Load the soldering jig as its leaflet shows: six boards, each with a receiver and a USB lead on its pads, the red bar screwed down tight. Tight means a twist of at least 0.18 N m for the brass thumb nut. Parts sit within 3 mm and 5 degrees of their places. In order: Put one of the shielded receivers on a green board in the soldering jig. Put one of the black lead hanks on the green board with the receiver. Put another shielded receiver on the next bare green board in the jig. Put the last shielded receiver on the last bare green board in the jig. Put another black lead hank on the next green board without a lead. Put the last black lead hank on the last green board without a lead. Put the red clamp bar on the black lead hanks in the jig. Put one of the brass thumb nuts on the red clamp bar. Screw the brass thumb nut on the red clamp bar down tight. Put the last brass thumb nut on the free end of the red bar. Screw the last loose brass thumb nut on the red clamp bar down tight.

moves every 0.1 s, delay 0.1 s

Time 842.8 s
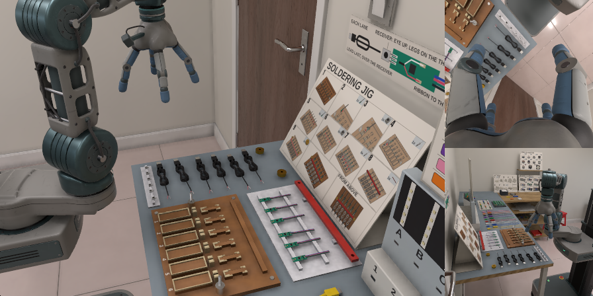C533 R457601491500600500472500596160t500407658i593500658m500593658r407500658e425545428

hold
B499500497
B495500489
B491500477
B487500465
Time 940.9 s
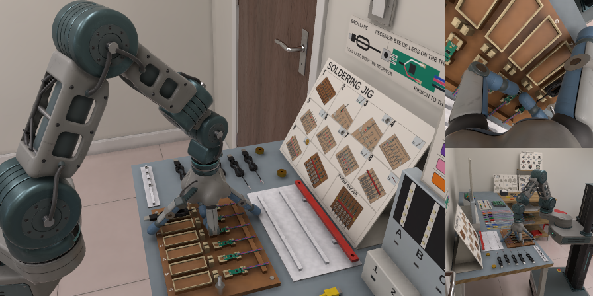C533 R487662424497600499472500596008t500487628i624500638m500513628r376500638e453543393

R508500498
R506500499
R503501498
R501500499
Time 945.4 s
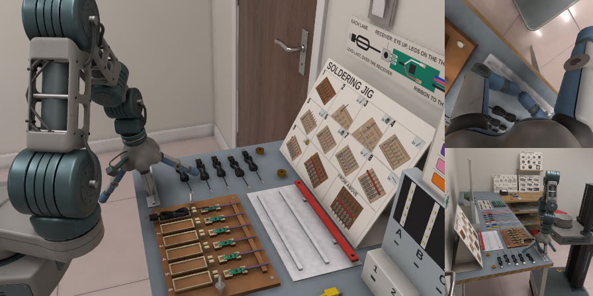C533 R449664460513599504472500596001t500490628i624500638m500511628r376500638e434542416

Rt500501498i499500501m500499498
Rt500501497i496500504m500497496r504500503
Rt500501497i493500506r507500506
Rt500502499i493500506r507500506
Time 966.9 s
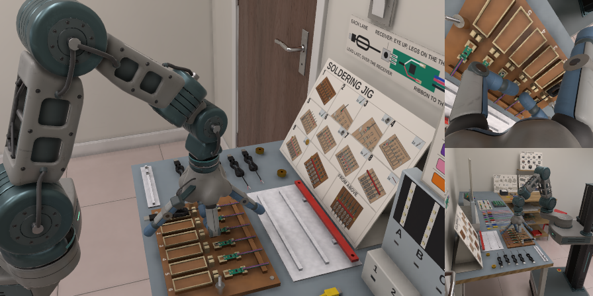C533 R488652413499600500472500596008t500487627i624500639m500513627r376500639e445537384

R466500546501500497500
R466500547501500497500
R467500547501500497500
R467500546501500497500
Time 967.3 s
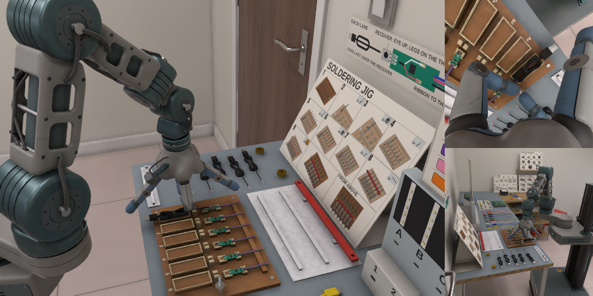C533 R473652435504600501472500596008t500487627i624500639m500513627r376500639e441536392

R466500546501499498500
R466500546502499497500
R467500547502500497500
R468501545501500497500
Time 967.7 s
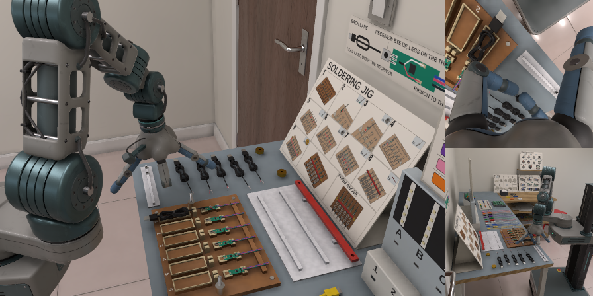C533 R459652455509600502472500596008t500487627i624500639m500513627r376500639e437536404

R471503540501500498500
R477506531501500498500
R486509519e494508519
R494511508e497509509
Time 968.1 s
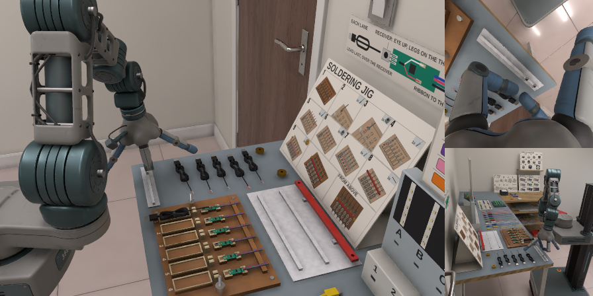C533 R447653472513599503473500596008t500487627i624500639m500513627r376500639e433539418

R499507502e500504504
hold
hold
hold
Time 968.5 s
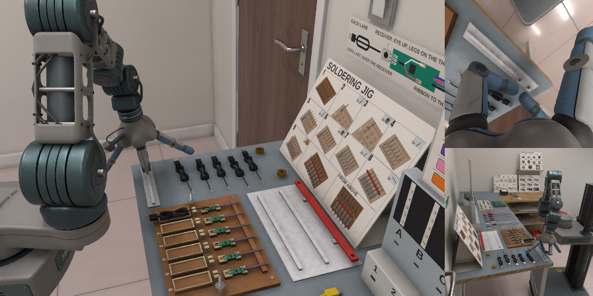C533 R446656474513599504473500596008t500487627i624500639m500513627r376500639e433541421

hold
hold
R500508499
R500514498
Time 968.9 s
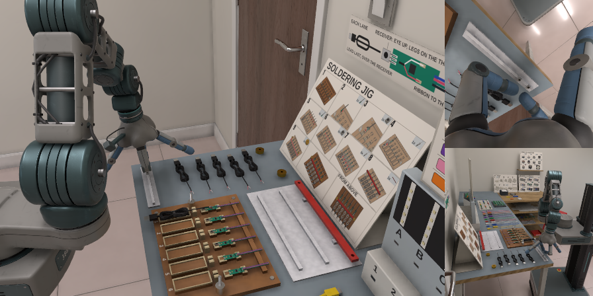C533 R446656474513599504473500596008t500487627i624500639m500513627r376500639e433541421

R500516498
R500513498
R500510498
R500507500
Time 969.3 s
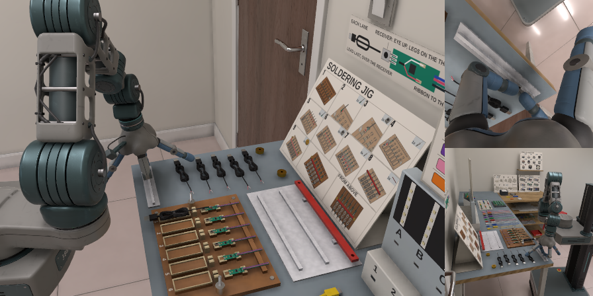C533 R446662474513599504472500596008t500487627i624500639m500513627r376500639e433543425

R500504500
hold
hold
Rt500505500m500495500
hold
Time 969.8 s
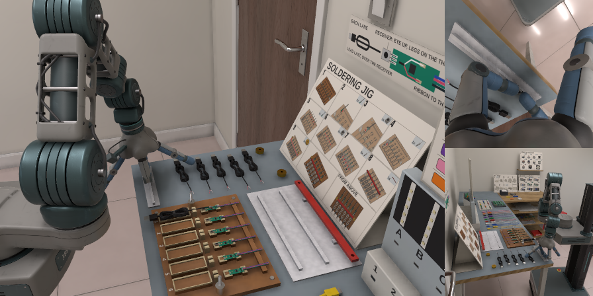C533 R446664474513599504473500596008t500487627i624500639m500513627r376500639e433544426

Rt500505500m500495500
Rt500501500m500499500
Rt500501499i499500501m500498498r501500501
Rt500501498i495500504m500497497r505500504
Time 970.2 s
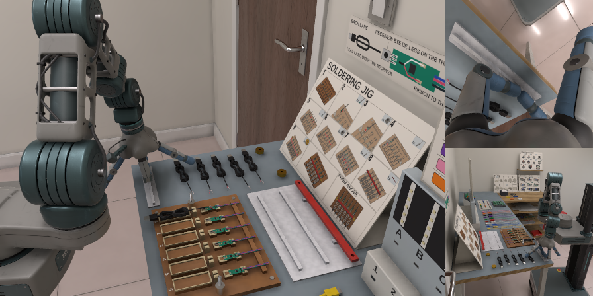C533 R446664474513599504472500596000t500491628i624500639m500509628r376500639e433544426

Rt500502498i493500506r507500506
Ri493500506r507500506
Ri493500505r507500505
Ri493500505r507500505
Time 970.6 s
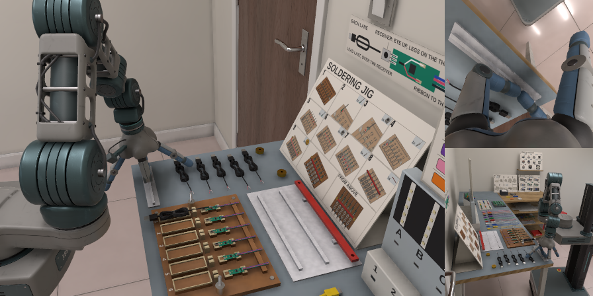C533 R446664474513599504472500596000t500491627i617500645m500509627r383500645e433544426

hold
R500498500t500503498i493500504m500496497r506500504
R500490500t500504497m500494495r506500503
R500481499t500504496i494500503m500493494r505500503
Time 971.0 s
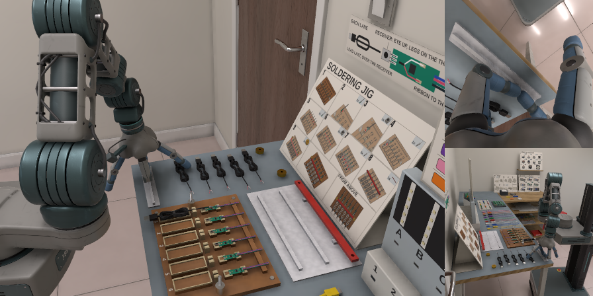C533 R446664474513599504473500596000t500491627i610500649m500509627r390500649e433544426

R503473494t500505496i495500503r505500503
R509471487m500492493r505500503
R519481472499499501500t500505495i496500502m500492492r505500502
R528493458499500503500i496500502m500491492r504500502
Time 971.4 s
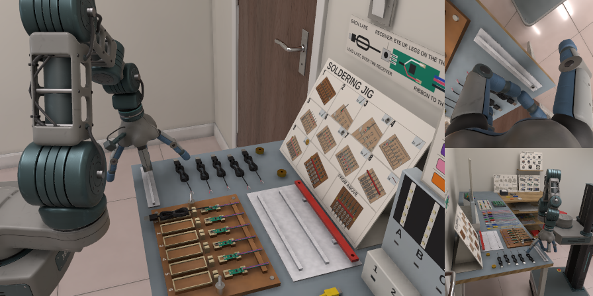C533 R447654471513599504472500596000t500491627i603500653m500509628r396500653e433539417

R533499452499500503500
R534500450499500503500t500506495i497500502r503500501
R534500450499500503500
R534500450499500503500
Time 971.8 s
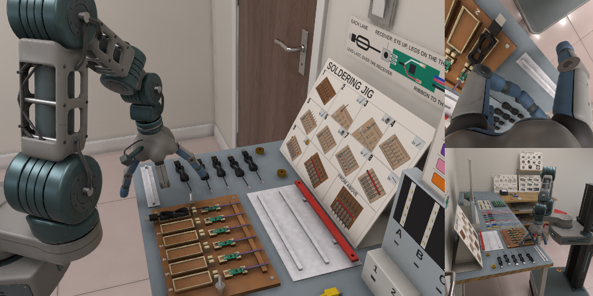C533 R462652449508600503472499596000t500492627i599500655m500509628r401500655e437536401

R533500450498500503500
R533499450498501503500
R534499450499501503500
R534500450499500502500
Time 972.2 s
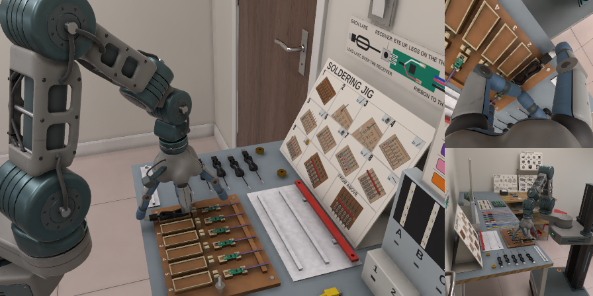C533 R476652427503600502472499596000t500492627i598500656m500509628r402500655e440535389

R534500450498500502500
R534500452498500502500
R530500456499500503500
R525500462
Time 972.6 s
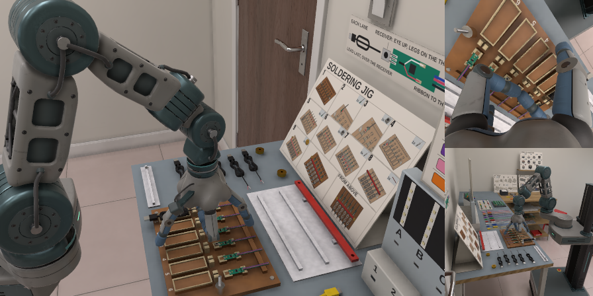C533 R490652406499600500471500596000t500492627i598500656m500509628r402500655e444537380

R518500473499501501500
R511500483
hold
R501500498
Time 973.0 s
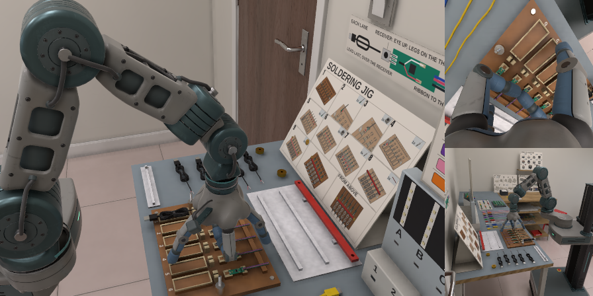C533 R496652396497600500472499596000t500492627i598500656m500509628r402500655e448538376

hold
hold
Rt500505496i507500496m500490491r491500495
Ri509500495
Ri509500495r491500495
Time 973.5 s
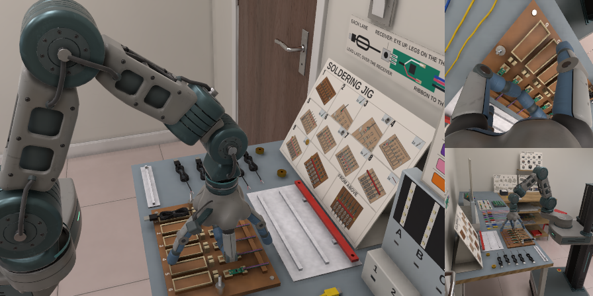C533 R496652395497600499472500596000t500492628i599500655m500509628r401500654e448538376

Rt500505495i508500495m500491490r492500495
Ri508500495r492500495
Ri508500495r492500494
Ri507500495r492500494
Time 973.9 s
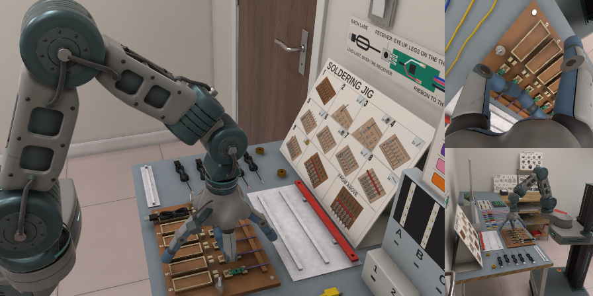C533 R496652395498600499472500596000t500492628i612500648m500509628r388500647e448538376

Ri503500497r492500494
hold
hold
Ri506500495r495500496
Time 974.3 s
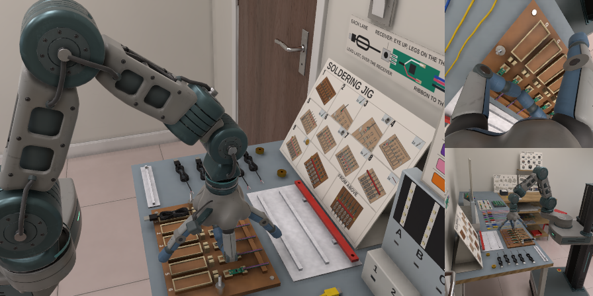C533 R496652395498600499472500596000t500492628i616500645m500509628r380500641e448538376

Ri508500494r495500496
Ri507500494r495500496
Ri504500496
Ri503500497
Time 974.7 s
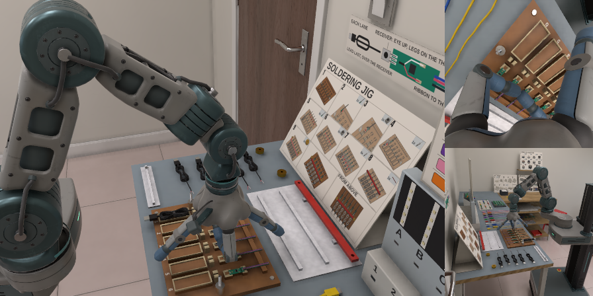C533 R496652395498600499472500596000t500492628i624500638m500509628r374500636e448538376

Ri503500497r498500498
Rr498500498
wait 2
R500507500
R500514501e507506501
R500518501
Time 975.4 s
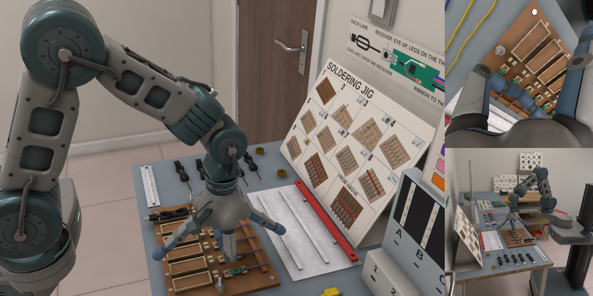C533 R496653395497600499472500596000t500492628i627500635m500509628r372500634e449539376

R500518500
R500514500500500499500
R500510500
R499506500
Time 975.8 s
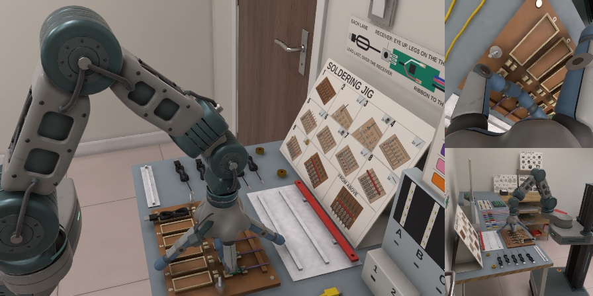C533 R497660396498600499472500596000t500492628i627500635m500509628r372500634e453542378

R500504500
R500502500
hold
hold
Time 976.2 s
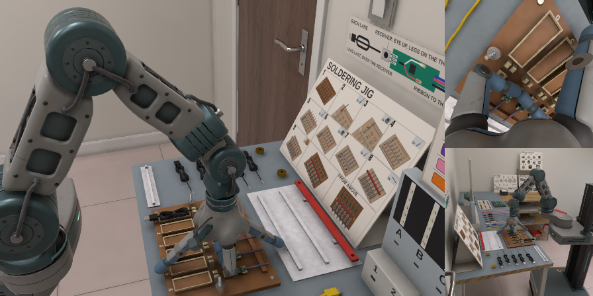C533 R496662396498600499472500596000t500491628i627500635m500509628r372500634e454542378

Rt500503498i501500499m500495496r499500499
Rt500501500i500500499m500500501r500500501
Rt500498500i500500501m500502500
Rt500495500m500505500
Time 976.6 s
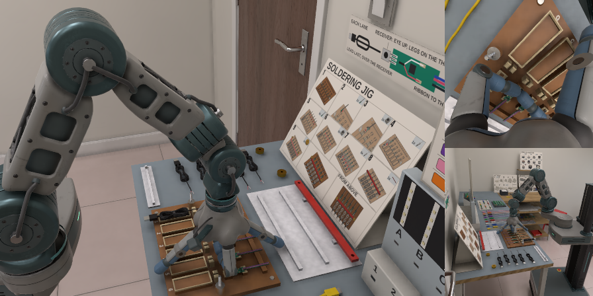C533 R496662396498600499472500596000t500491628i627500635m500509628r371500634e454542378

Ri499500501r501500501
Rt500497500i498500502r502500502
Ri498500502r503500503
hold
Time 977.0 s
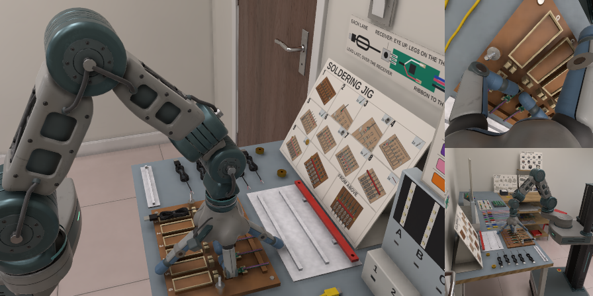C533 R496662396498600499472500596008t500486628i625500637m500513628r374500636e454542378

Ri499500501
R498500499i499500501r501500501
R497500498
R498501498
R501501498
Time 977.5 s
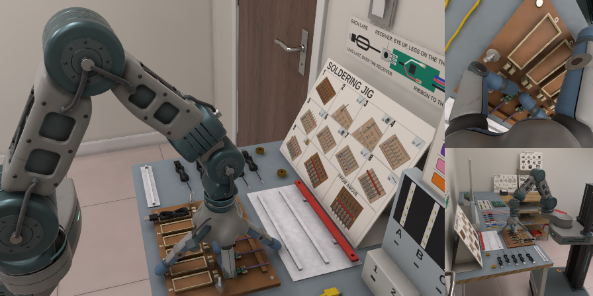C533 R496662395498600499472500596008t500486628i624500638m500513628r375500638e453542378

R504500498
R506500497
R508500497
R507500498
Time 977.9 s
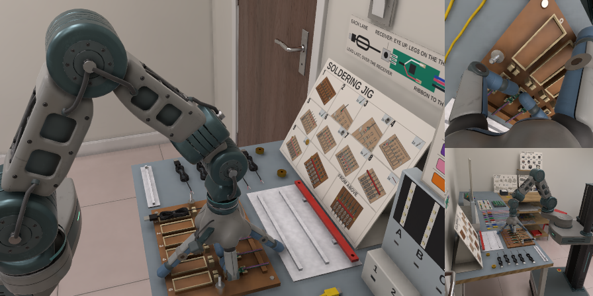C533 R497662394498600499472500596008t500486628i624500638m500513628r375500638e454542377

R503500499500500500500
R501500500m500498499
R500500502m500498498
R498497503m500498498
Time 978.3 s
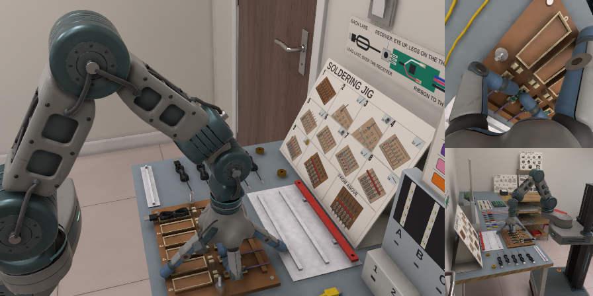C533 R499662394498600499472500596009t500486628i625500637m500515628r375500638e455543377

R496493504
R495488503
R495484501m500500501
R497485500
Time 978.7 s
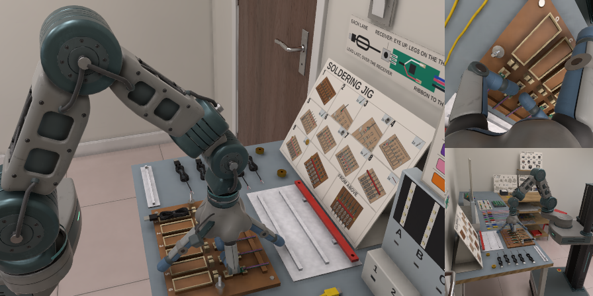C533 R497658396498600499472500596008t500486628i624500638m500513627r375500638e453541377

R499489500
R500494500
R500497500
hold
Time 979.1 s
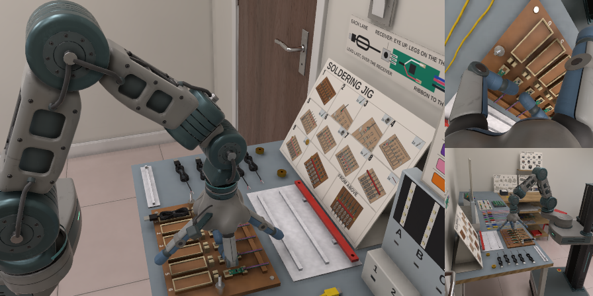C533 R497654395498600499472500596008t500486628i624500638m500513628r375500638e449539376

hold
hold
R496496507
R491493515500500499500
R482494527
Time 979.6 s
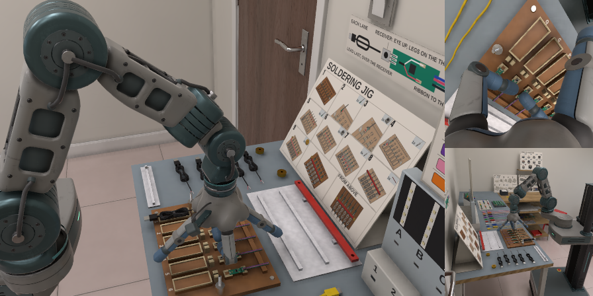C533 R496653397498600500472500596008t500486628i624500638m500513628r375500638e449539376

R475497538501500498500
R471499546501500498500
R469500548501500498500
R469500549501500498500
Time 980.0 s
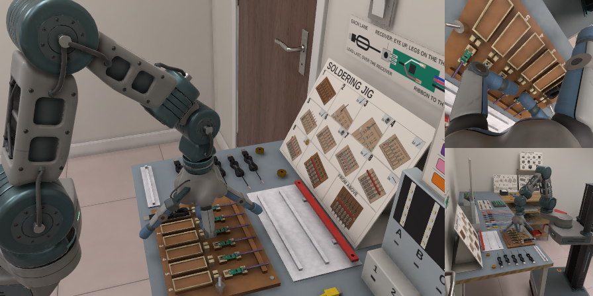C533 R485652414502600500472500596008t500486628i624500638m500513628r375500638e443537382

R468500550501500498500
R468500550501499498500
R468500550501499498500
R468500549501500498500
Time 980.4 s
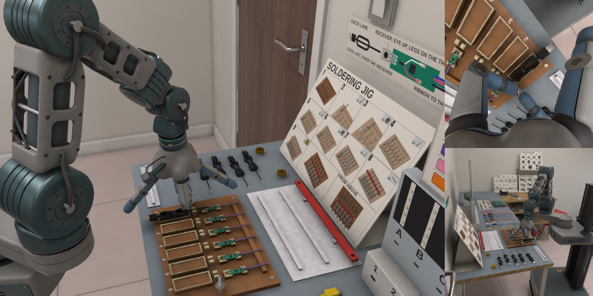C533 R473652433505600501472500596008t500486628i624500638m500513628r375500638e440536391

R468500550501500498500
R468500550501500497500
R468500550502499497500e492507531
R468500549
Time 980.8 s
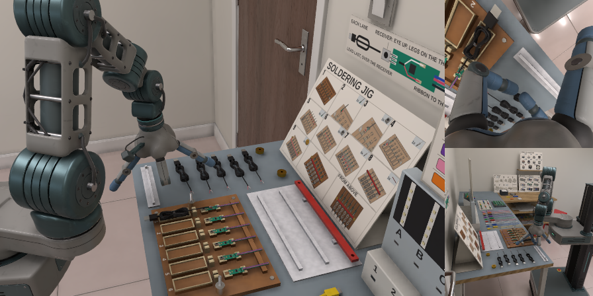C533 R458652457510600502472501596008t500486628i624500638m500513628r375500638e438536405

R469500547501500498500
R473503543501500498500
R477506536501500498500
R487509521
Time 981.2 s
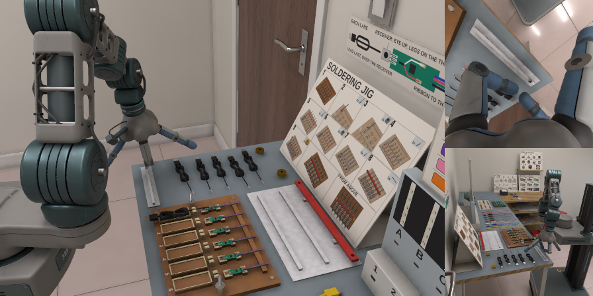C533 R446653477512599503472501596008t500486628i624500638m500513628r375500638e434540420

R494511509
R499508502
hold
R500500500
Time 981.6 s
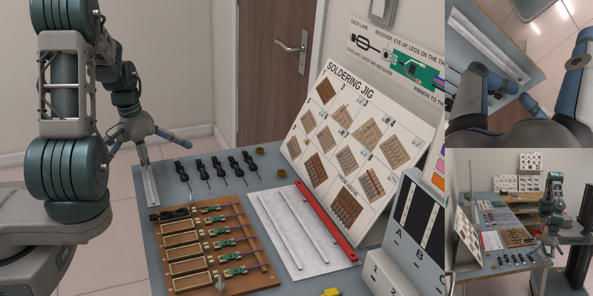C533 R444656481513599503472500596008t500486628i624500638m500513628r375500638e432542427

hold
R500501500
R500507499
R500514498
R500516498
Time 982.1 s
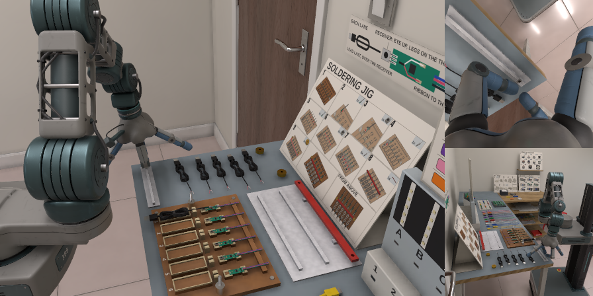C533 R444658481513599504472500596008t500486628i624500638m500513628r375500638e432542427

R500513498
R500510499
R500507500
R500504500
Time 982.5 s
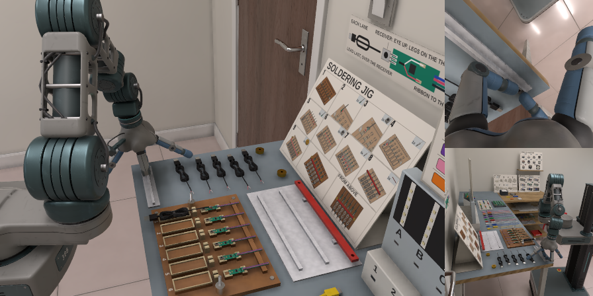C533 R444663480513599504472500596008t500486628i624500638m500513628r375500638e432545431

hold
hold
Rt500505500m500495500
hold
Rt500505500m500495500
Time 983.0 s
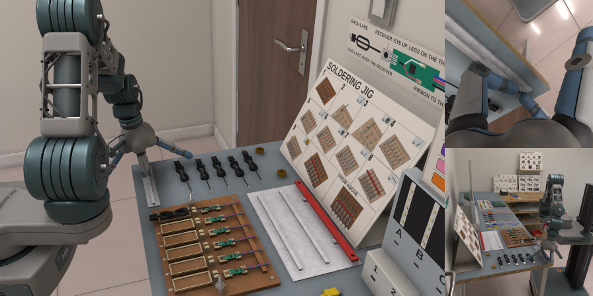C533 R444664480513599504472500596006t500487628i624500638m500512628r375500638e432545431

Rt500500499m500499499
Rt500501498i497500502m500498497r503500502
Ri494500506m500497497r506500506
Rt500502499i493500506r507500506
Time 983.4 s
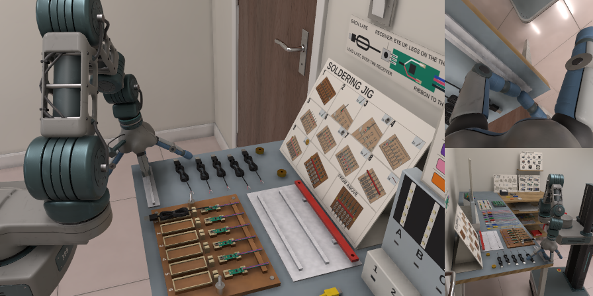C533 R444664480513599504472500596000t500491627i623500639m500509627r377500639e432545431

R500495500i493500505r507500505
R500485500t500502499i495500504m500497498r506500504
R502475497i494500504m500496497r506500505
R506470490t500503498i494500504
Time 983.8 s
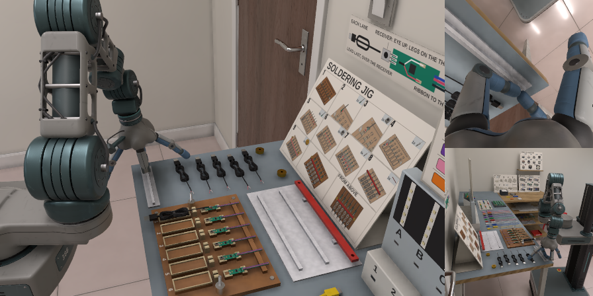C533 R444660480513599504472500596000t500491627i615500646m500509627r385500646e432544429

R514475477500500501500t500503497i494500504m500495496r506500504
R523488462499500502500t500504497i495500503r501500500
R530497452499500503500i496500503m500494495
R532500448499500503500t500504496i496500503m500493494r503500502
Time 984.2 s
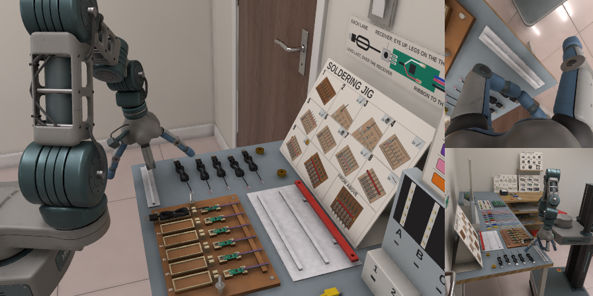C533 R451652468511599504472500596000t500491627i608500650m500509627r390500649e434538416

R532500447499500503500t500505496i496500502r507500504
R532500447499500503500
R533500447499500502500t500505495i497500501m500492492r506500503
R532500447498500502500i496500502m500491492r506500503
